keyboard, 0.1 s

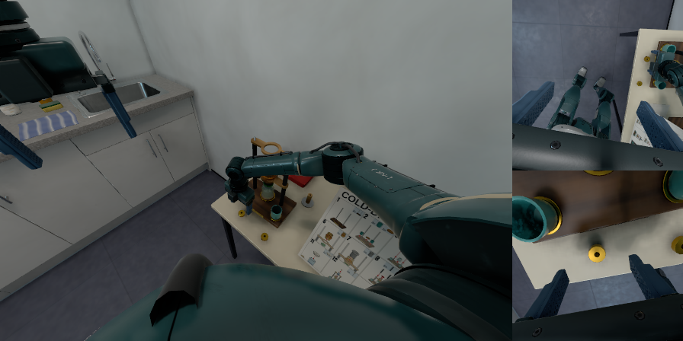R -62 591 391, -1 100 0, 76 0 -64, 81. L -258 152 212, 0 100 0, 79 0 61, 110. Base. Head -18 45. Camera 665, 0 71 71, 100 0 0

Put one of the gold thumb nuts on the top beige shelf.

R> a1 f11 x35
